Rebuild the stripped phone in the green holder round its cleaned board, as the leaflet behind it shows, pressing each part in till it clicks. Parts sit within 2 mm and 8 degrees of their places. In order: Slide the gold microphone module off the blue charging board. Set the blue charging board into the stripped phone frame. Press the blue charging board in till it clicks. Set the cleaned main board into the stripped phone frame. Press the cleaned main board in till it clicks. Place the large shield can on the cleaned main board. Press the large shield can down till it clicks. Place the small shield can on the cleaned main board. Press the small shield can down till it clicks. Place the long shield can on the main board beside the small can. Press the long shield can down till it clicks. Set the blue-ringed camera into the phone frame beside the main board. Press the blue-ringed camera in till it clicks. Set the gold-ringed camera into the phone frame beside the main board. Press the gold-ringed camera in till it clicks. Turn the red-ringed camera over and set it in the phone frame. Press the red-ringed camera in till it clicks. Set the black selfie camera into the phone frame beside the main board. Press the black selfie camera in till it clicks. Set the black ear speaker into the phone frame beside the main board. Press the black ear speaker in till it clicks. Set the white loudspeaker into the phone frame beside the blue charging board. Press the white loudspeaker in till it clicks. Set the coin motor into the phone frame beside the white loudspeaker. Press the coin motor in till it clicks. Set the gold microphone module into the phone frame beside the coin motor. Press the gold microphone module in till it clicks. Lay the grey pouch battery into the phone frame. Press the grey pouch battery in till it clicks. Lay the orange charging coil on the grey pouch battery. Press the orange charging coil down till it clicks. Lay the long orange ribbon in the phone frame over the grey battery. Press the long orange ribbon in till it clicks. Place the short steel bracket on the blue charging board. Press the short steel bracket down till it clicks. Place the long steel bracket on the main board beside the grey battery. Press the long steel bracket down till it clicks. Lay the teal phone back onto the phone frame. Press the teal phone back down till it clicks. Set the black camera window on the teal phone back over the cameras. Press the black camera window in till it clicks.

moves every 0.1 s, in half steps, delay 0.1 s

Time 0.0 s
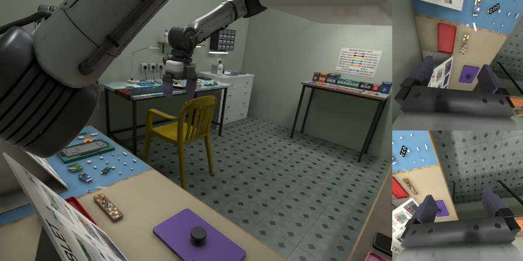C520 R494541458500600500569500573094e551457501 L435539388500600500569500573094e464509313

hold
L499500503
L496498508504498502500
L487494521508494504500e508512519
L479490533510490508500e515522533
L471486546515484512500e520528547
L466480552519480514500e524532556
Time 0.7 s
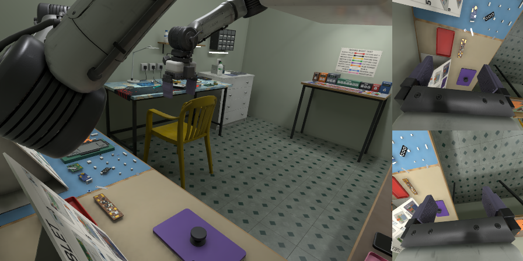C520 R494541458500600500569500573094e551457501 L432538393496600506565498576094e467513320

L462478557522476514500e529534567
L458476560523472513500e535534580
L457476558522468511500e541532588
L459480554521466510500e545528595
L465486548518464509500e549524597
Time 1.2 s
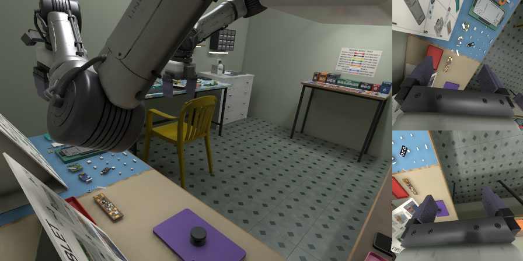C520 R494541458500600500569500573094e551457501 L421532408482596522545488589094e476521341

L472492541515464504500e555518598
L480498535513466501500e556510597
L488506532511468498500e557504594
L496512527507470496500e555498588
L506516523505472494500e553494578
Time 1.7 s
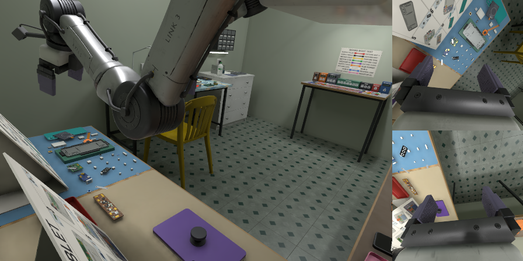C520 R494541458500600500569500573094e551457501 L416531418473593527517477596094e490524366

L512518521503478493500e548490567
L514518517500482493500e540490555
L512514514498486494500e530490545
L510510510499492496500e523492530
L507506507501496497500e514496517
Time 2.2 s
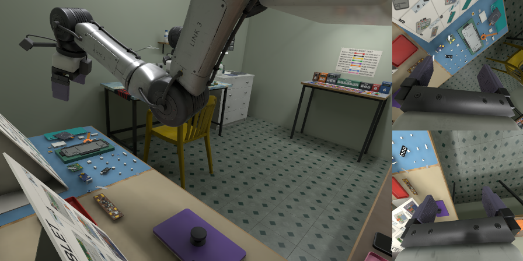C520 R494541458500600500569500573094e551457501 L419535422475594524498475597094e499521379

Le507498507
hold
hold
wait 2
L499500498
L499500496 B500500499
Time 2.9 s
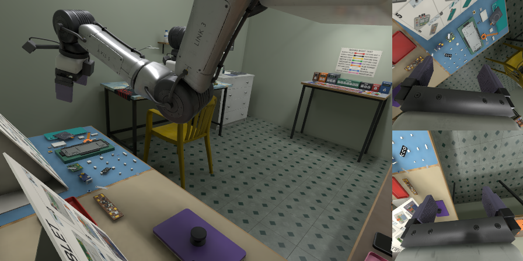C520 R494541458500600500569500573094e551457501 L419536423475594524497475597094e500521380

L498500494500498500500 B500500498
L498500494 B500500497
L498500494500498500500 B500500496
L497500492500498500500 B500500495
L498500489500498500500 B500501495
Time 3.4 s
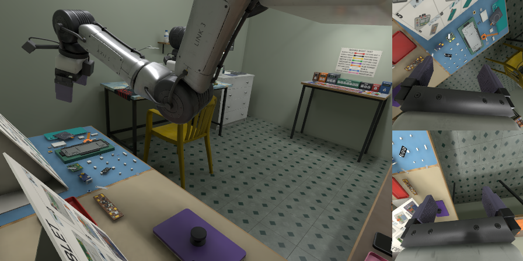C520 R494541459500600500570500572094e553457502 L419536423475594524497475597094e500521380

L495500486500498500500 B500501494
L494500485500498500500 B500501493
L496500483500496500500 B500500492
L496500483500496500500 B500500492
L495500482500496500500 B500500491
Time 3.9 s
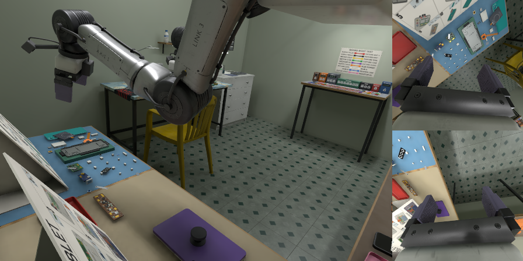C520 R496541460500600500571500570094e556457502 L419536423475594524497475597094e500522380

L494500480500496500500 B500501490
L494500477500496500500 B500501489
L493500476500496500500 B500501488
L492500474500494500500 B500501487
L492500474500494500500 B500501487
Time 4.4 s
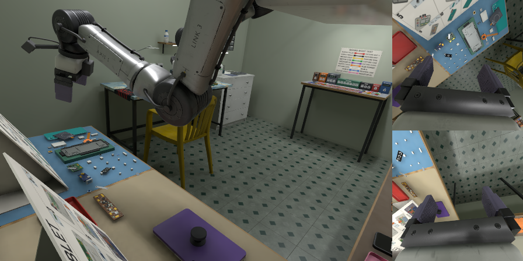C520 R499541463500600500574500567094e561457502 L419536423475594524497475597094e500523380

L493500471500494500500 B500501486
L493500471500494500500 B500501485
L491500470500494500500 B500501485
L490500468500494500500 B500501484
L489500466500494500500 B500501483
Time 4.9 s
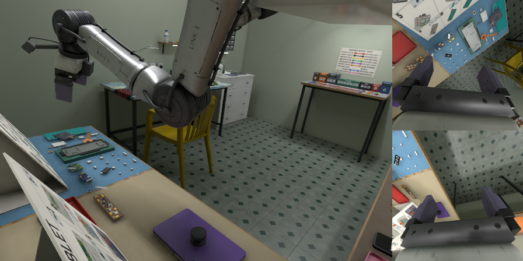C520 R504541466500600500577500563094e567457502 L419536423475594524497475597094e499524381

L491502465500492500500 B500501483
L491500465500492500500 B500501482
L490500463500492500500 B499501482
L489500462500492500500 B499501481
L489502459499492498500 B500501480
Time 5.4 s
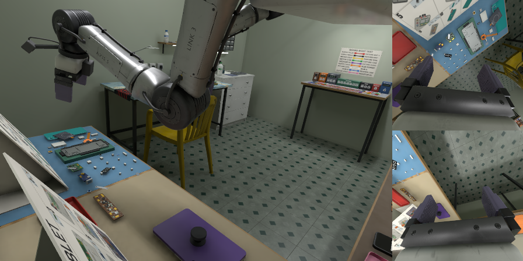C520 R510541469500600500581500558094e576457501 L419536422475594524496474597094e499526381

L487500460500492500500 B500502479
L487498460498492501500 B500502479
L490500456498492501500 B500501479
L486500459500492500500 B499501479
L490502456500492500500 B499501478
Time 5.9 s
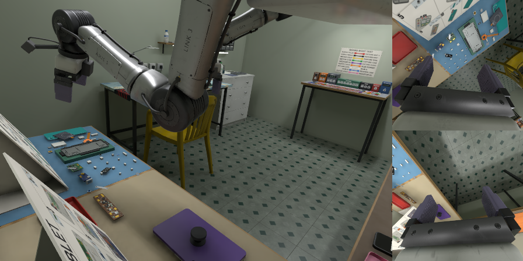C520 R516541473500600500586500552094e585457499 L419536423475594523497475597094e498527381

L487500453500490500500 B500502477
L486498454500490500500 B500502477
L486500454500490500500 B499502476
L488502450500490500500 B499501476
L487500453500490500500 B500502476
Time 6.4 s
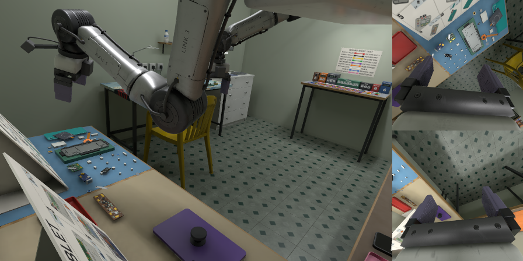C520 R525541476500600500590500544094e595457497 L419536422475594523497475597094e498528382

L486498454500490500500 B500502476
L485500452500490500500 B499502475
L487502449500490500500 B499501475
L486500451500490500500 B499501475
L483498451500490500500 B499502474
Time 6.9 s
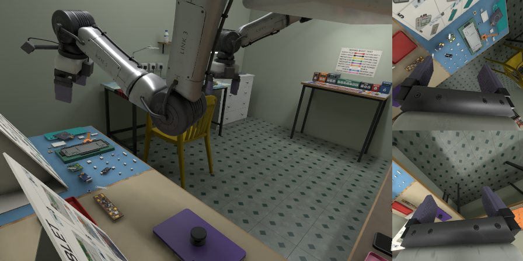C520 R534541479500600500593500536094e606457493 L419536422475594524496475597094e498530382

L485500450500490500500 B500502474
L485502450500490500500 B499502474
L485500450500490500500 B499501474
L486500447497488499500 B499502474
L483500451500488500500 B499502474
